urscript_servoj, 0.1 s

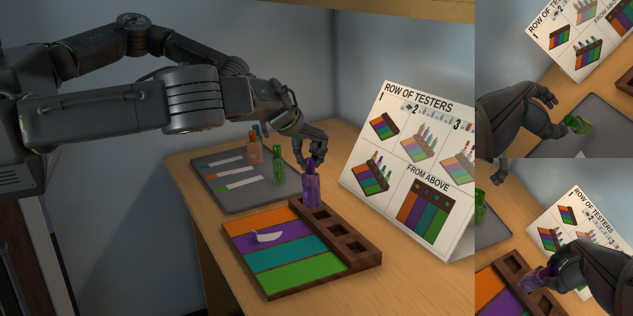R joints 93 11 -111 71 67 -46 56, 640 28 163, 2 -1 -100, 94 34 2, 16, tips 13 25 104, 20 54 105, 5 52 105, -8 35 47, -18 35 42. L joints 102 47 -123 88 64 -42 62, 629 275 158, 0 1 -100, -100 -6 0, 39, tips 13 -13 105, 20 -65 105, 5 -65 105, -8 -34 55, -18 -33 50. Torso joints 758. Base. Camera 344 -901 604, 13 91 -39, 97 -19 -12
servoj([1.6290, 0.1844, -1.9350, 1.2464, 1.1651, -0.8015, 0.9842]) # right
rq_move(205) # right
set_thumb([0.013, 0.025, 0.104]) # right
set_index([0.020, 0.054, 0.105]) # right
set_middle([0.005, 0.052, 0.105]) # right
set_ring([-0.008, 0.035, 0.047]) # right
set_little([-0.018, 0.035, 0.042]) # right
servoj([1.7802, 0.8226, -2.1490, 1.5434, 1.1104, -0.7369, 1.0831]) # left
rq_move(131) # left
set_thumb([0.013, -0.013, 0.105]) # left
set_index([0.020, -0.065, 0.105]) # left
set_middle([0.005, -0.065, 0.105]) # left
set_ring([-0.008, -0.034, 0.055]) # left
set_little([-0.018, -0.033, 0.050]) # left
set_torso([0.758])
set_base([0.000, 0.000, 0.0000])

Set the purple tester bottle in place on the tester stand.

servoj([1.6184, 0.1442, -1.9393, 1.1768, 1.1234, -0.8777, 1.1201]) # right
rq_move(252) # right
set_thumb([0.014, 0.038, 0.100]) # right
set_index([0.019, 0.046, 0.102]) # right
set_middle([0.005, 0.045, 0.102]) # right
set_ring([-0.009, 0.035, 0.047]) # right
set_little([-0.018, 0.035, 0.043]) # right
rq_move(130) # left
set_thumb([0.012, -0.013, 0.104]) # left
set_middle([0.005, -0.066, 0.105]) # left
set_little([-0.018, -0.033, 0.049]) # left
set_base([0.000, 0.000, -0.0002])
